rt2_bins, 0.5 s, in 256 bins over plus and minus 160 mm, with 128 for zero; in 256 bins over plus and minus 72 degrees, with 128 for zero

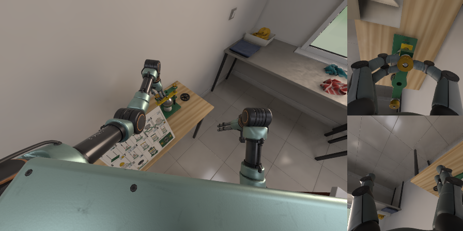R 436 -285 263, 27 -11 -96, 1 99 -11, 126, tips 0 -75 146, 12 74 147, -12 74 147. L 639 181 233, -1 0 -100, 51 86 0, 21, tips 0 22 129, 12 -17 131, -12 -16 130. Base. Camera 123 7 842, 53 6 -85, 12 -99 0

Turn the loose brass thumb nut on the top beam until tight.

0 128 128 128 128 128 128 0 128 128 128 128 128 128 128 128 128 128 128 128 128 128 46 242 128 128 128 128 128 128 128 128 128 128 128 128
